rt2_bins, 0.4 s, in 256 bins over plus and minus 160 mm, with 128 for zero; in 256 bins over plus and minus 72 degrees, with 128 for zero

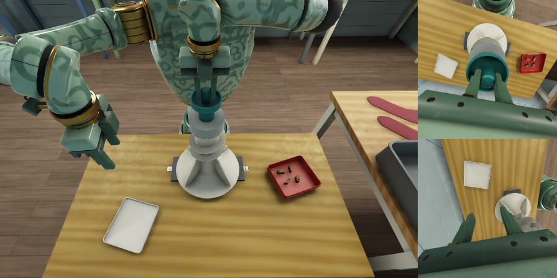R 447 -369 424, -1 -1 -100, -96 26 1, 52. L 358 -111 437, 0 0 -100, 36 93 1, 26. Base. Camera 743 -247 794, -55 20 -81, 36 93 -1

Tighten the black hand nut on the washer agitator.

0 128 128 128 128 128 128 134 128 128 140 128 128 128 217 128 128 128
